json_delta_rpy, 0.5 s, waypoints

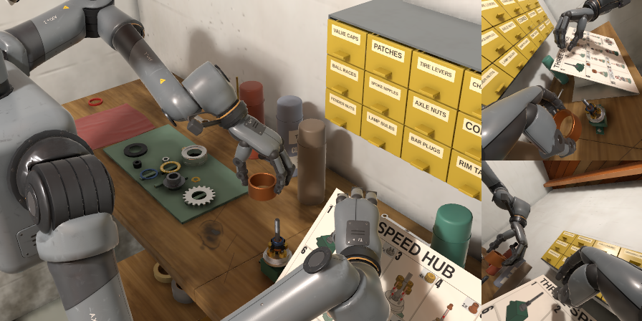R 473 -359 1130, 62 55 -56, 40 39 83, 12, tips 17 32 124, 25 61 124, 6 61 124, -14 61 121. L 473 -125 1078, 1 0 -100, -56 83 -1, 51, tips 17 -11 123, 27 -80 125, 6 -79 125, -13 -42 56. Base. Camera -139 -918 1780, 48 69 -54, 80 -60 -5

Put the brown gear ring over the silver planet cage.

{"right": {"position": {"x": -0.2, "y": 0.0, "z": 0.6}, "thumb": {"thumb_x": 0.4, "thumb_y": -0.5, "thumb_z": -0.3}, "index": {"index_x": -0.1, "index_y": 0.2, "index_z": 0.1}, "middle": {"middle_x": 0.0, "middle_y": -0.7, "middle_z": 0.3}, "ring": {"ring_x": -0.1, "ring_y": -0.1, "ring_z": 0.0}}, "left": {"position": {"x": -24.0, "y": -70.3, "z": -8.1}, "rotation": {"roll": -0.1, "pitch": -0.1, "yaw": -0.2}, "grip": 0.39, "thumb": {"thumb_x": 0.9, "thumb_y": -13.7, "thumb_z": -1.5}, "index": {"index_x": 0.1, "index_y": 5.9, "index_z": -1.0}, "middle": {"middle_x": 0.0, "middle_y": 7.4, "middle_z": -2.1}, "ring": {"ring_x": 0.1, "ring_y": 0.0, "ring_z": -0.1}}}
